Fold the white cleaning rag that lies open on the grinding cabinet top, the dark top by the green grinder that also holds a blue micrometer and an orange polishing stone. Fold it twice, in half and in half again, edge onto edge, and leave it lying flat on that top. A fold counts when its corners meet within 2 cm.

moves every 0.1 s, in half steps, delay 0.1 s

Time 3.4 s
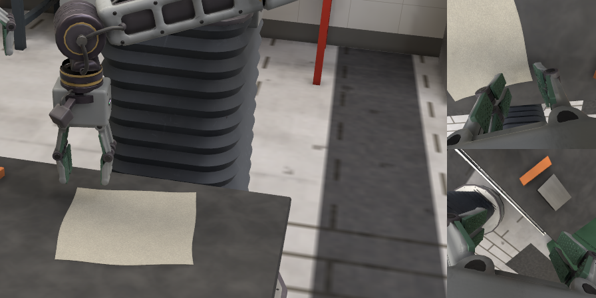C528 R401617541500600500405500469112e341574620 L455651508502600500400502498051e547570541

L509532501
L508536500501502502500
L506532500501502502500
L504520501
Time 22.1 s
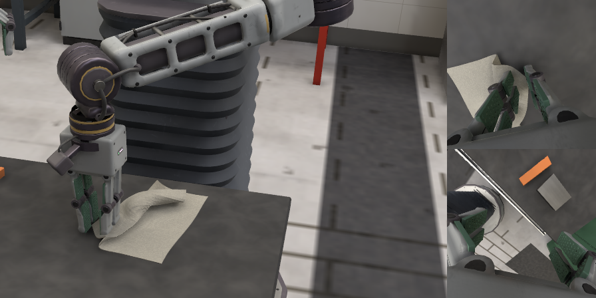C528 R401617541500600500405500469112e341574620 L463659487505600499404505526020e544580541

L513504500499500498491
L513504500499500498494
L510504499499500498495
hold
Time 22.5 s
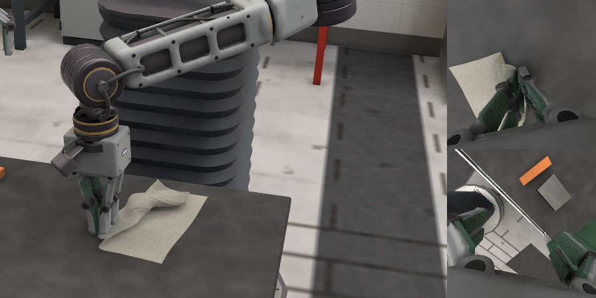C528 R401617541500600500405500469112e341574620 L465659486506600498404506526000e545580541

hold
hold
hold
hold
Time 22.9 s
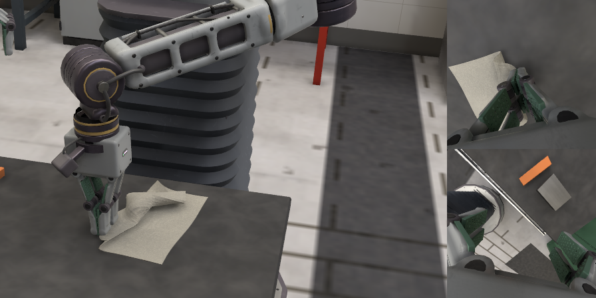C528 R401617541500600500405500469112e341574620 L465659486506600498404507526000e545580541

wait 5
L503484501
L505470503500502500540
L510452505501514502540
L515448508501528504540
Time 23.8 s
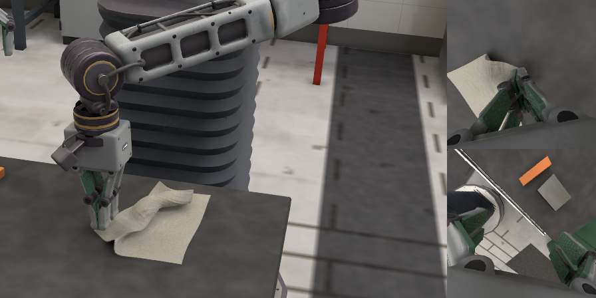C528 R401617541500600500405500469112e341574620 L466656486506600498404507527002e546579541

L515460508502536506540
L515478508501536504526
L511492507501526504500
L508496504501514502500
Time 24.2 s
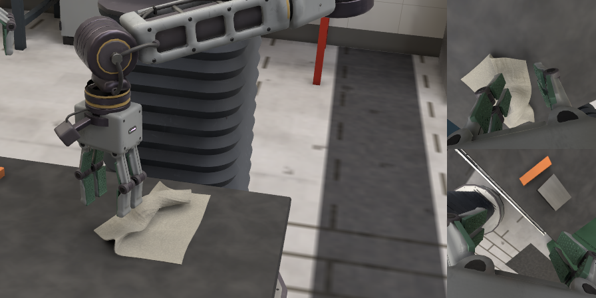C528 R401617541500600499405500469112e341574620 L468649487503600498413503549052e552576540

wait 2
L503496501500500500500
hold
L503500501500500500497
L505520496
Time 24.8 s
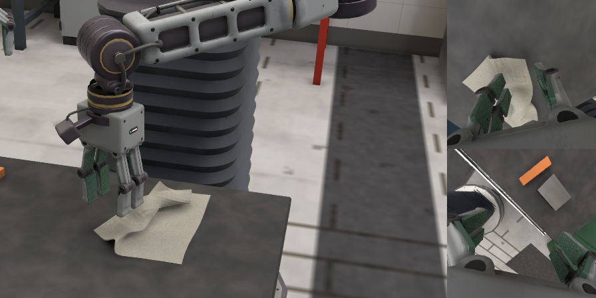C528 R401617541500600500405500469112e341574620 L469649488502600498415503553052e553576541

L506538492499498498500
L506544492
L505536494499500498500
L504524499
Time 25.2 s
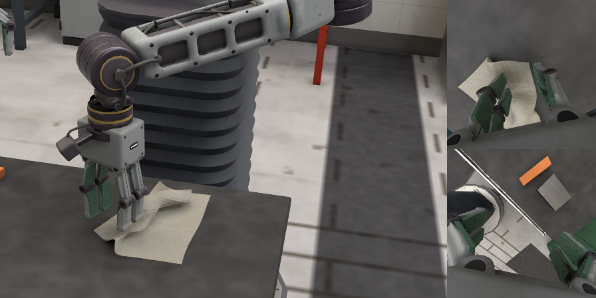C528 R401617541500600500405500469112e341574620 L469656486503600498415504552049e551580541

L503510501
L503506501498500501500
hold
hold
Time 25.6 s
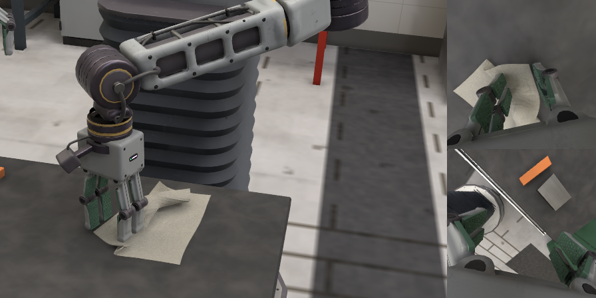C528 R401617541500600499405500469112e341574620 L469659485504600498415505552049e550582541

hold
hold
L503506503
hold
hold
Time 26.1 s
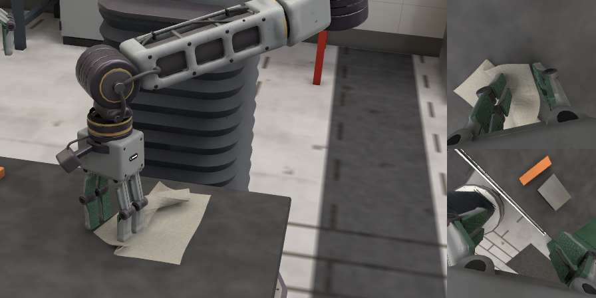C528 R401617541500600500405500469112e341574620 L469659485504600498415505552049e550582541

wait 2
L504506501501500502490
hold
L506504500500500500480
L507506502
L507506502503500501490
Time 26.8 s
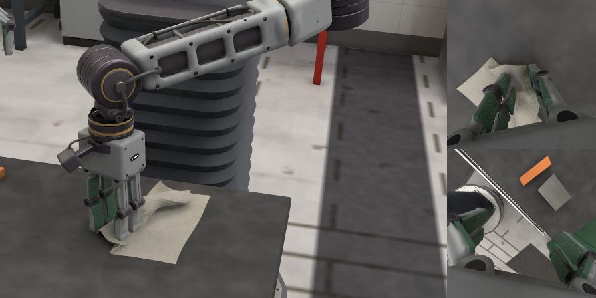C528 R401617541500600500405500469112e341574620 L470659485504600497415505552030e551581541

L507506502
L507506502500500500490
L507506502500500500490
L507506502500500500494
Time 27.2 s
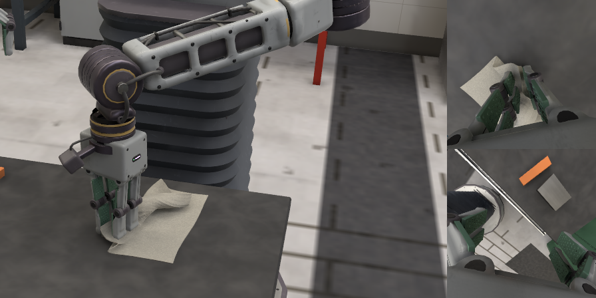C528 R401617541500600500405500469112e341574620 L471659484504600497415505552013e551581541

L506504500500500500495
hold
L505504503
hold
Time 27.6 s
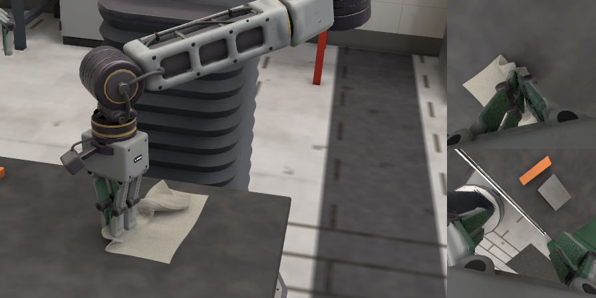C528 R401617541500600500405500469112e341574620 L471659484505600497415506552003e551581541

hold
hold
hold
L508478498507498510500
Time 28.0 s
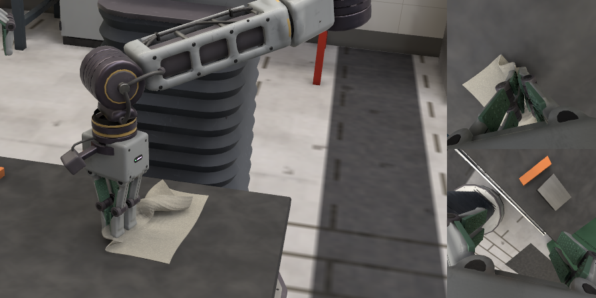C528 R401617541500600500405500469112e341574620 L471659484505600497415506552003e552581541

L513460494515496520500
L521450487514494523500
L524454484513490521500
L529460478511484522500
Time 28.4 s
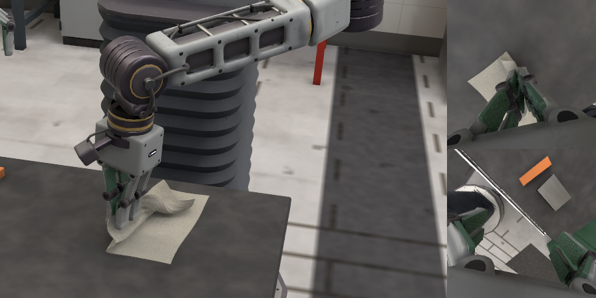C528 R401617541500600500405500469112e341574620 L474652482492600505413491549003e557582541

L531472473511480522500
L537490470509478522500
L537508470510478524500
L534524475509480522500e521528506
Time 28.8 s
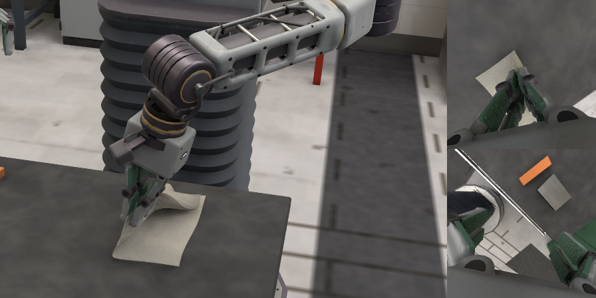C528 R401617541500600499405500469112e341574621 L480648476476596510410474535003e565583542

L528532481507484521500e519528509
L519532488504490518500
L513528494502494514500
L506514498
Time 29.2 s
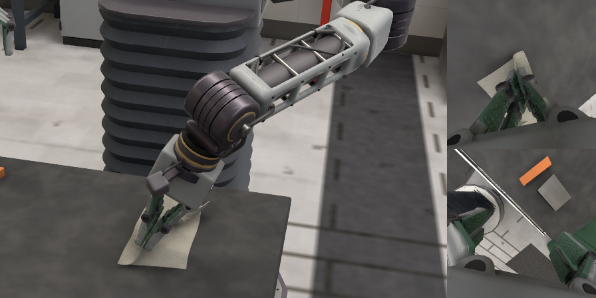C528 R401617541500600500405500469112e341574621 L485655472461591511412459525003e570589544

L503504501
L501496502500500500500
hold
hold
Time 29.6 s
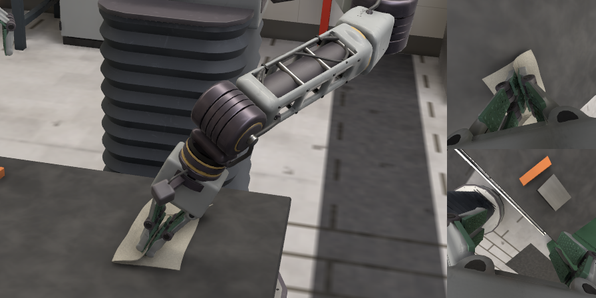C528 R401617541500600500405500469112e341574621 L485657472459591511413458524003e571591544

hold
hold
L501498504
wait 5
L508494500500488500500
L515490495500478500527
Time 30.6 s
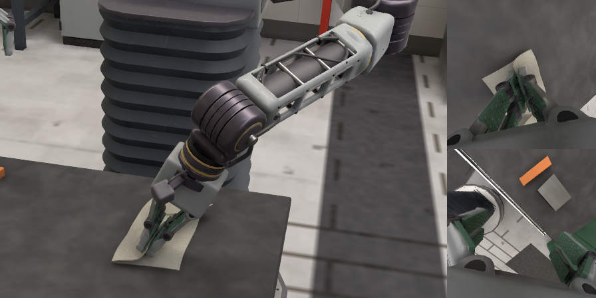C528 R401617541500600500405500469112e341574620 L485657472459591511412458524003e571591544

L514490498500484500500
L506492500500494500500
hold
hold
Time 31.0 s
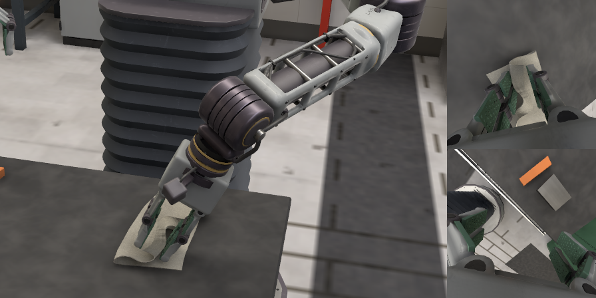C528 R401617541500600500405500469112e341574621 L487656471459591507410458515030e574590545

L503498503
L507498502499500498500
L517498501498500486500
L527498498495500472500
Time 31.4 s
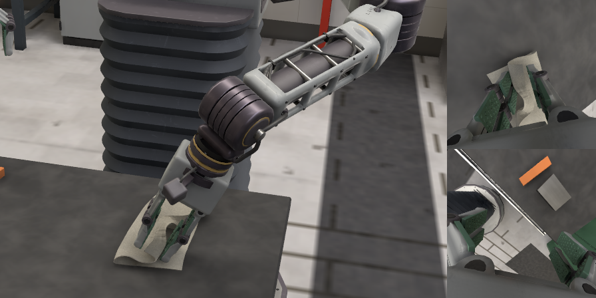C528 R401617541500600500405500469112e341574620 L488656471459591507410459514030e574590545

L533498498493500464500
L539500496494500466500
L541496496495500472500e478476490
L539486498497500476503
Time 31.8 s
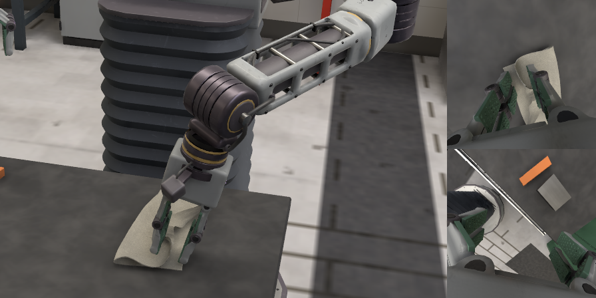C528 R401617541500600500405500469112e341574620 L494656470480598503403480516030e572586544

L531456513495502478500
L523428535495506478510
L514432565497512484500
L509454589499514490509e546472513
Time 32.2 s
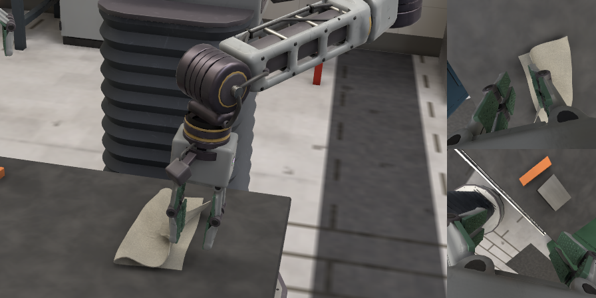C528 R401617541500600500405500469112e341575620 L500649472496600500402496518041e573578544

L510476604501516496500e555478521
L509482608502518499500
L510496598503516501500
L510506577503512501500
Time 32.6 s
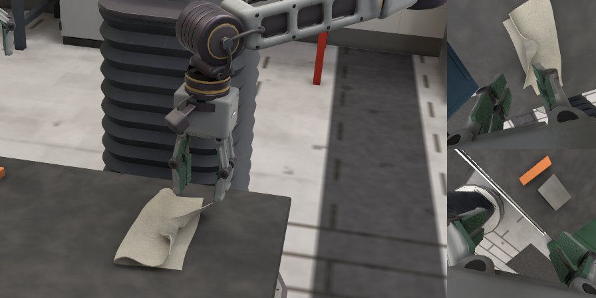C528 R401617541500600500405500469112e341575621 L502642492501600499404501529050e585573548

L507508548
L503504522
hold
hold
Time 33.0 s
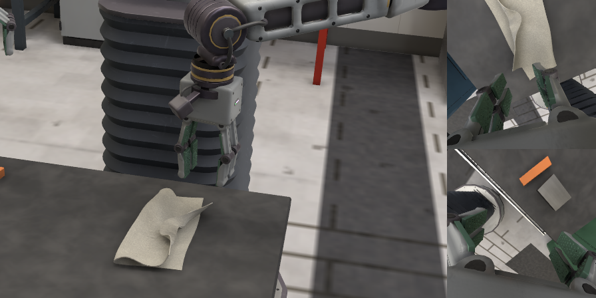C528 R401617541500600500405500469112e341575620 L503644502500600500406500534050e591574551

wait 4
L501498502
hold
hold
L497502497498516501500
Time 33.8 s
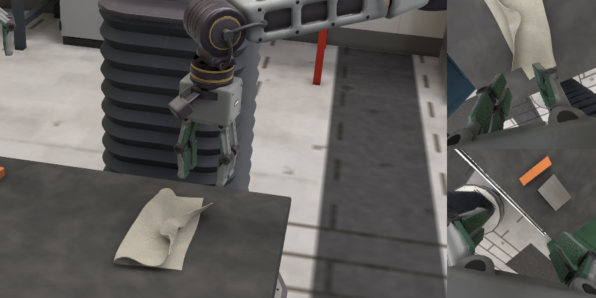C528 R401617541500600500405500469112e341575620 L503644502500600500406500534050e591574550

L494508489498532501500
L494514487500540500500
L493514485500540500500e480502490
L491512486498540501500
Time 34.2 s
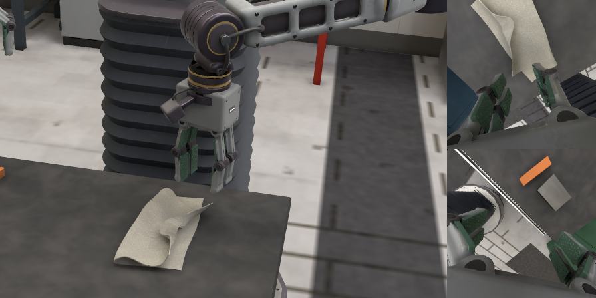C528 R401617541500600500405500469112e341575620 L502646500500600500414500550050e589575550

L494512487498538501500
L496528495498526501500
L499542498498512501500
L500544500
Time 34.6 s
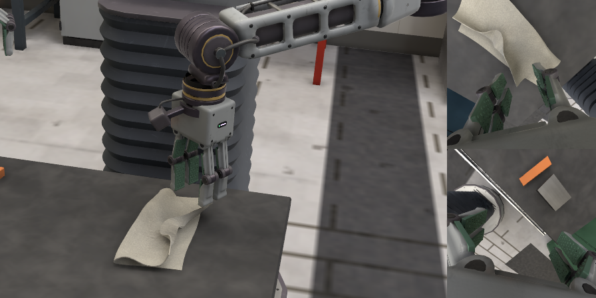C528 R401617541500600500405500469112e341574620 L500650497500600500429500570050e587577548

L503534501500500500460
L503518501500500500460
L503502501500500500460
L501496502500500500463
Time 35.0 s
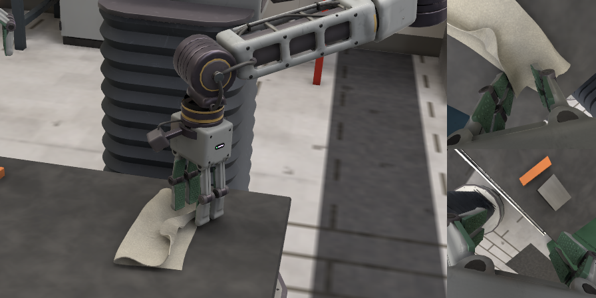C528 R401617541500600500405500469112e341574620 L500658497500600500430500572037e586580548

hold
hold
hold
hold
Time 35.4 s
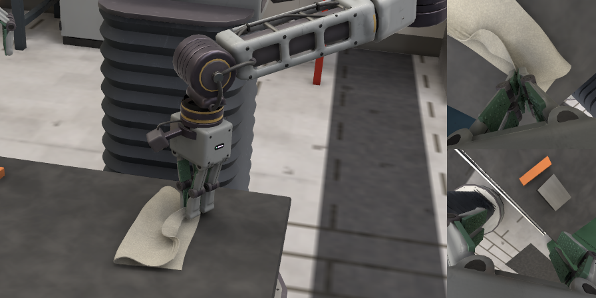C528 R401617541500600500405500469112e341574620 L500658497500600500430500572002e585580548

hold
L497480509507488508500
L490466516511478515500
L487464519514472519500e514496506
L488474521515472520500
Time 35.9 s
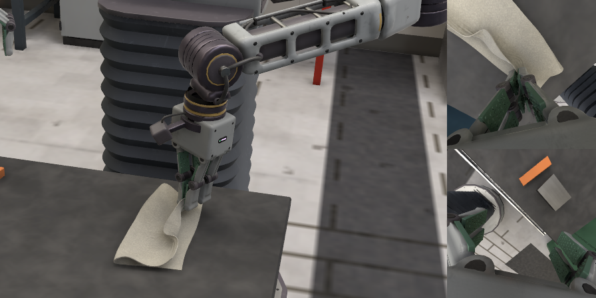C528 R401617541500600500405500469112e341574620 L499654499493600504424492564002e587580549

L488482521513472521500
L485484519511472522500
L486490521511472522500
L488494523512474524500
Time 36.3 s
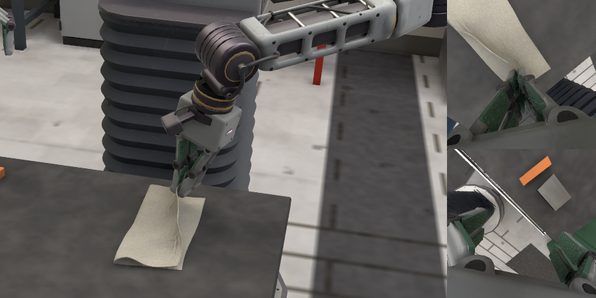C528 R401617541500600500405500469112e341575620 L495650503477597510415475546002e592581551

L491498519512474524500
L495500518512474524500
L500502515510474526500
L508506512508478527500
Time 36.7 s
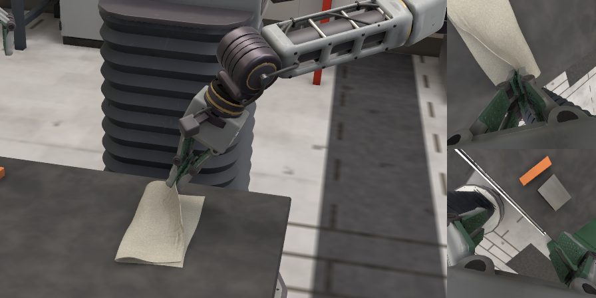C528 R401617541500600500405500469112e341575620 L493651506459591512414458527002e599585556

L517512507508480531500
L525516505508484531500e542522541
L525516500507486527500
L521510500503490522500
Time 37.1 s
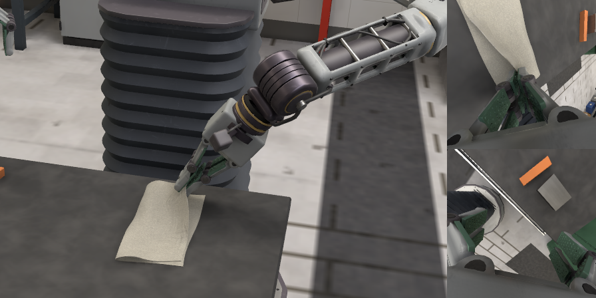C528 R401617541500600500405500469112e341575620 L497654508440579510422439513002e608590564

L513510502502494512500
hold
hold
hold
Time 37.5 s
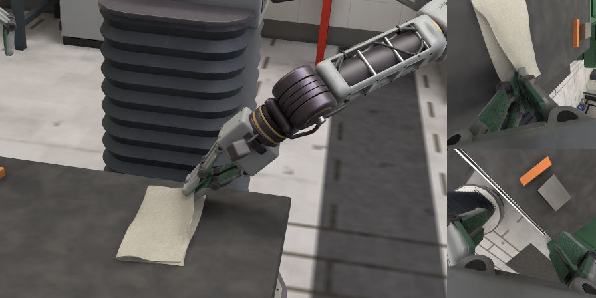C528 R401617541500600500405500469112e341574620 L499656507434574508426433509002e612591568

hold
L503496501500500500520
L504494501499502498500
L515494500498502488500
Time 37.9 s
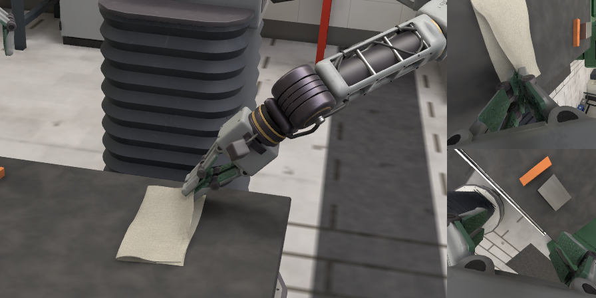C528 R401617541500600500405500469112e341574620 L499655507434575508426433509006e612591568

L523496499497502476500
L529496499496500468500
L531494499495502466503
L525482499495512470500
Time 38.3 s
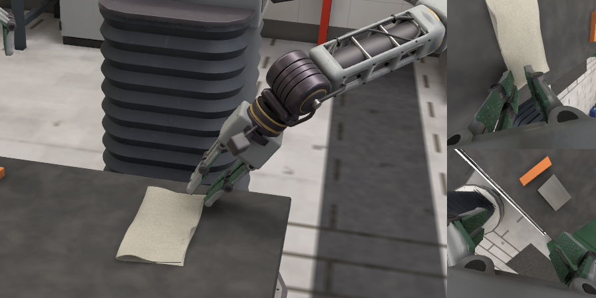C528 R401617541500600500405500469112e341574620 L504655507448585507416447511024e611588566

L518470498493524473503
L511464501492530475500
L506466500491532478503e470476472
L501472502492534482500e471476474
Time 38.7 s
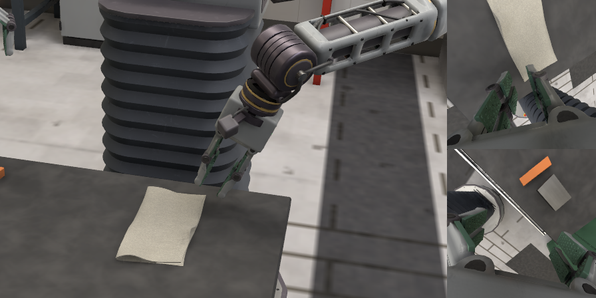C528 R401617541500600500405500469112e341574620 L508649506466594509411465528030e608584562

L495476504493536483503
L489482506491536486500
L487486504490536488503
L485488505490538488500
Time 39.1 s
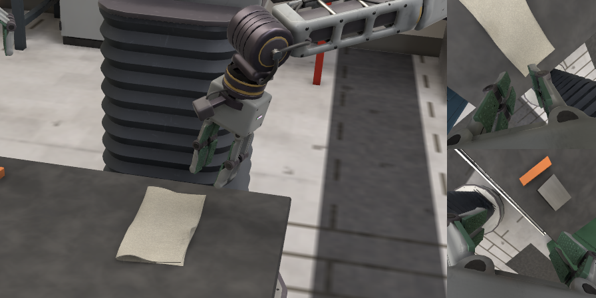C528 R401617541500600500405500469112e341574620 L506645506480597511418477552037e602580557

L481490506491538490504
L478492505491538492500
L477494507491538492503
L477494507491538492500e466488479
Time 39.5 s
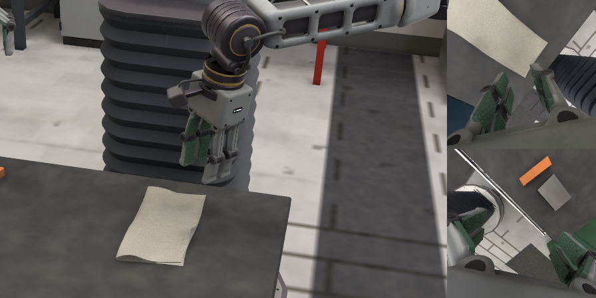C528 R401617541500600500405500469112e341574620 L502644507489599509434486574044e596579553

Re502504493 L477494507492538494503
L477496507492536494500
L477494505492538496500
L482506508494538495500
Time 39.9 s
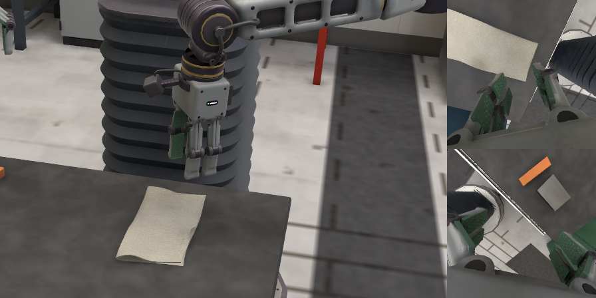C528 R401616541500600499405500469112e341575620 L497643508496600505457494590048e590575550

L481504506494538495504
L483506507497538497500
L485510507497540499500
L490516507500540500500
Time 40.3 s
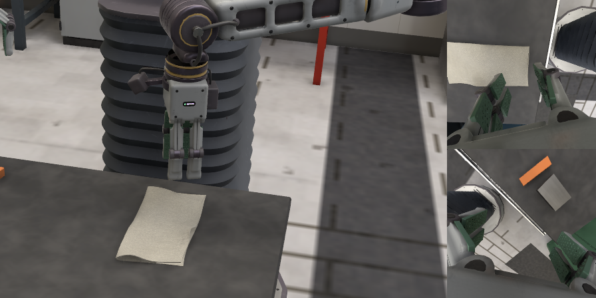C528 R401617541500600500405500469112e341575620 L493645509500600503483497599052e585576548

L490518507502538499500
L492516507504532501500
L495512506504524501500
L499506504502514499500
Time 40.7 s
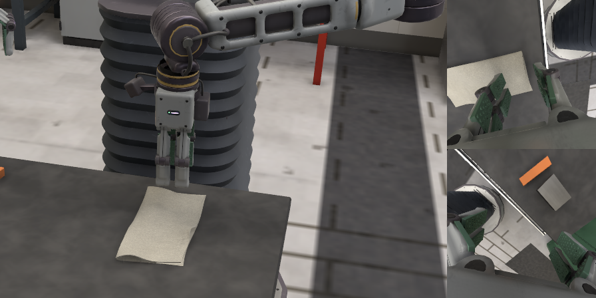C528 R401617541500600500405500469112e341575620 L490649510501600505509495599052e582578547

hold
hold
hold
L503506501
L504524501499500503500
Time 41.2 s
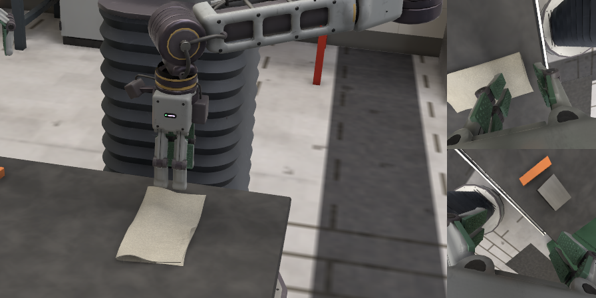C528 R401617541500600500405500469112e341575620 L490650510501600505513494599052e582579546

L504536501
L504534499
L502524499
L501512502
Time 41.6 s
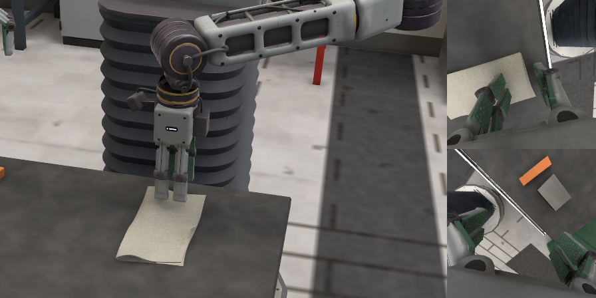C528 R401617541500600500405500469112e341575620 L491656510501600505513495599052e582582547

L501504504
L503502503
L503502501
L503504501
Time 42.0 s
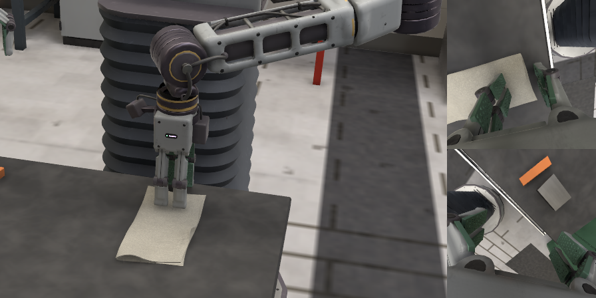C528 R401617541500600500405500469112e341575620 L491658510501600505513495599052e582583547

hold
hold
L502502506
L505502515
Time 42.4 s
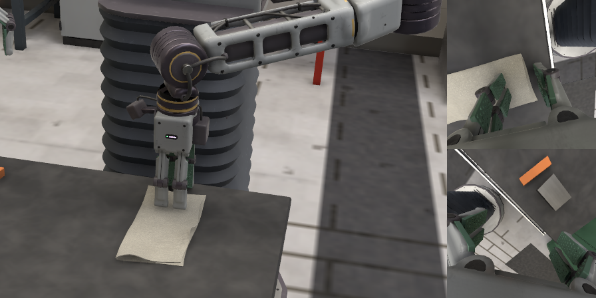C528 R401617541500600500405500469112e341575620 L491659510501600504513495599052e582583547

L507502529
L511500547
L512500557503502501500
L513500561
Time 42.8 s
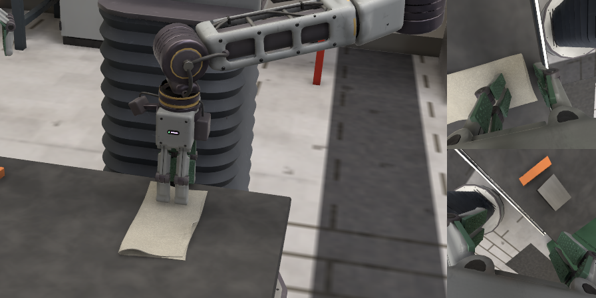C528 R401617541500600500405500469112e341575620 L491659515501600504513496599052e584583548

L512500559
L512500553502502499500
L509500543
L507500527
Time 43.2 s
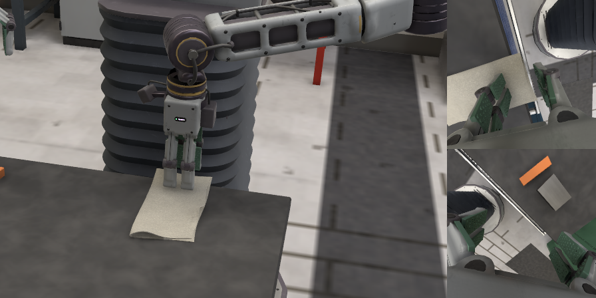C528 R401617541500600500405500469112e341575620 L493659526500600504515496599052e589584550

hold
hold
hold
hold
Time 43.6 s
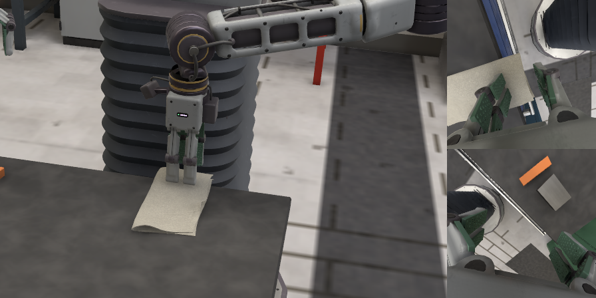C528 R401617541500600500405500469112e341575620 L494659529500600505515495599052e590584551

hold
hold
hold
L502498506492500502500
L502496506482500504500
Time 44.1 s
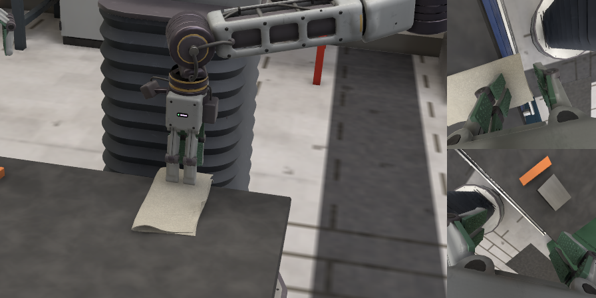C528 R401617541500600500405500469112e341575620 L494659529500600505515495599052e590584551

L504498507472500505500
L504500505466500505500
L502504508462500506500
L502506506462500506500e508502506
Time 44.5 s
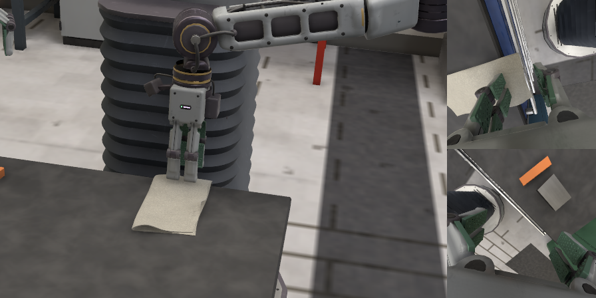C528 R401617541500600500405500469112e341575620 L494659530498599487515513598052e593583552

L502506506462500506500
L501506504462500506500
L501508504462500506500
L501508502462500506500
